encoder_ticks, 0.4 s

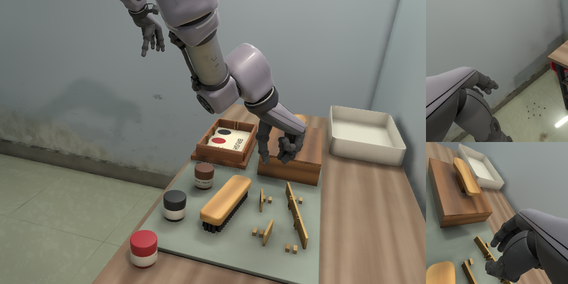R joints -46 38 90 -22 -30 97, 180 -553 133, 0 1 -100, 68 -74 0, 24, tips 15 27 124, 22 66 126, 5 66 125, -11 40 66, -27 38 60. L joints 29 -17 56 158 50 -168, 623 -12 218, 0 0 -100, -100 0 0, 96, tips 15 12 123, 26 -105 124, 5 -106 125, -16 -106 122, -40 -102 103. Torso joints 739. Base. Camera -520 -649 479, 86 29 -42, 35 -93 7
1520,2483,3067,1802,1705,3154,24,15,27,124,22,66,126,5,66,125,-11,40,66,-27,38,60,2382,1854,2685,3843,2619,140,96,15,12,123,26,-105,124,5,-106,125,-16,-106,122,-40,-102,103,739,0,0,2048

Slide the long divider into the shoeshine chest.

1646,2425,2855,1801,1720,3225,10,15,33,123,22,60,124,5,62,124,-11,40,65,-27,38,59,2382,1855,2685,3844,2619,140,96,15,12,123,26,-105,124,5,-106,125,-16,-106,122,-40,-102,103,739,0,0,2048
